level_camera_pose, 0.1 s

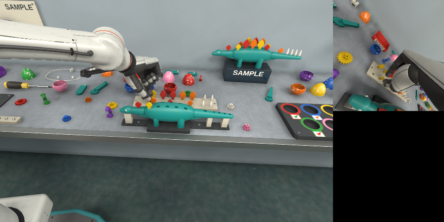R -65 431 603, 34 94 3, 12 -7 99, 1, tips 21 50 177, 22 83 178, 9 61 100, -15 59 90, -31 56 82. Base. Camera 491, 0 65 76, 100 -1 0
R484608401534594503512493599001t500500500i500500500m500500500r500500500l500500500 B500500500

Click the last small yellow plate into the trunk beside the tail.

R484609401534594503512492599001m500500504r500500502l501500502
